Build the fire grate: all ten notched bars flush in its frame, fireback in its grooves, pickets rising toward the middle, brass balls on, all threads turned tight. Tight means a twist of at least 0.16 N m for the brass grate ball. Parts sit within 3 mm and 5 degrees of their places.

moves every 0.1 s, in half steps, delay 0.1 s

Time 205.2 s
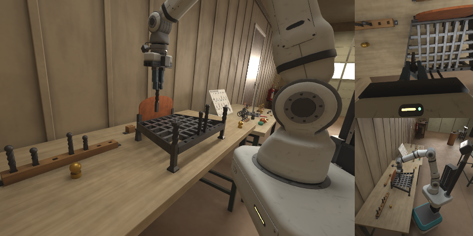C515 R488513420500600500560500580017e551417363

R615448528
R613448527
R612450529
R615450528
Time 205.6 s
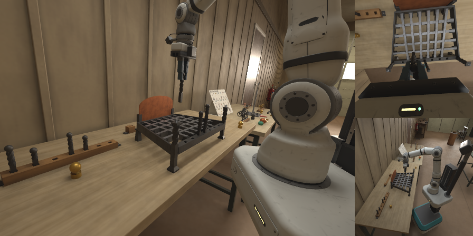C515 R512503425500600500560500580017e565413355

R613456527
R605478526
R591510524
R568556519
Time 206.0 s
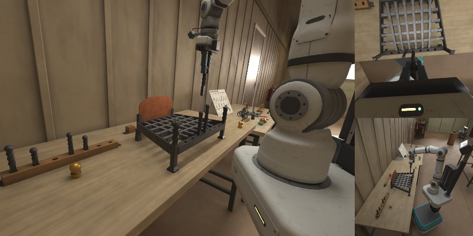C515 R534498430500600501560500580017e571412349

R545594513
R529616508
R521620505
R513606502
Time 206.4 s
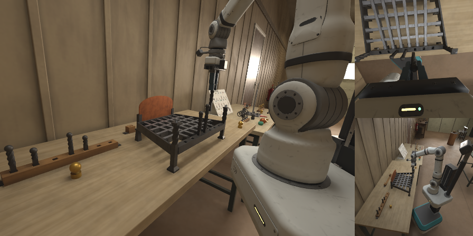C515 R541521433500600500560499580017e568413358

R507586500
R503552500
R501524498
hold
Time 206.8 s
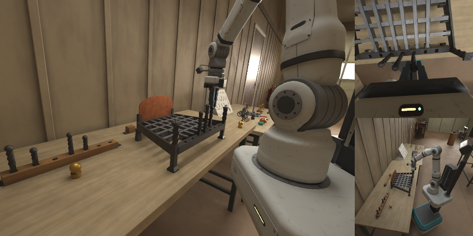C515 R542533433501600501560499580017e566415365

R500500500
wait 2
R500500500
R502504501
R502508501
